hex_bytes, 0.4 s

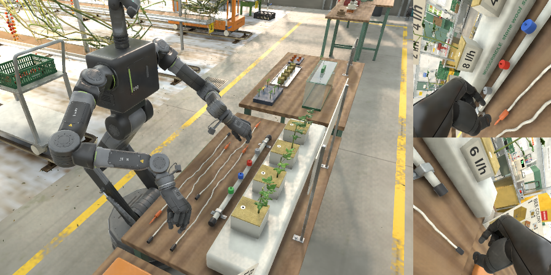R -115 829 696, -23 89 -39, 87 0 -50, 10, tips 15 29 124, 15 64 126, 6 44 74, -10 40 66, -22 39 60. L 162 830 1210, 23 89 40, -86 0 51, 10, tips 15 -29 124, 15 -64 126, 6 -44 74, -10 -40 66, -22 -39 60. Base. Camera 917, -1 56 83, 100 1 0

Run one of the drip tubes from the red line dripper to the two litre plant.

8357F787E7F86FF7E5E5980080080080080080080080080080080080080080080083D8078837FB6F7801E58800800800800800800800800800800800800800800800800800800
